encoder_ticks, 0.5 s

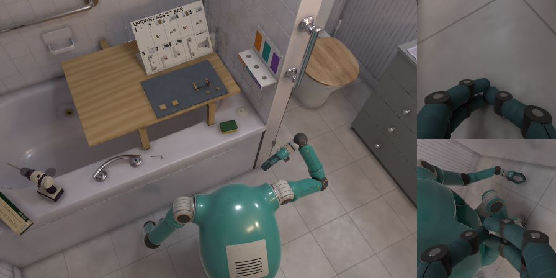R joints 47 64 42 134 -39 100 -60, 329 -216 659, -27 80 -54, 54 -34 -77, 0, tips 0 -6 145, 12 5 146, -12 4 146. L joints 29 39 -14 57 112 -47 -69, 323 307 26, 22 -65 -73, -93 9 -36, 0, tips 0 6 145, 12 -4 146, -12 -8 147. Torso joints 39. Base. Camera -455 264 2329, 51 -11 -85, -18 -98 2
2586,2771,2529,3574,1605,3190,1364,0,0,-6,145,12,5,146,-12,4,146,2377,2491,1892,2695,3323,1513,1260,0,0,6,145,12,-4,146,-12,-8,147,39,0,0,2048

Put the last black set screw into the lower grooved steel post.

2586,2771,2529,3574,1606,3190,1364,0,0,-4,144,12,3,145,-12,3,146,2400,2469,1921,2621,3364,1445,1182,0,0,2,143,12,-2,145,-12,-3,145,39,0,0,2048
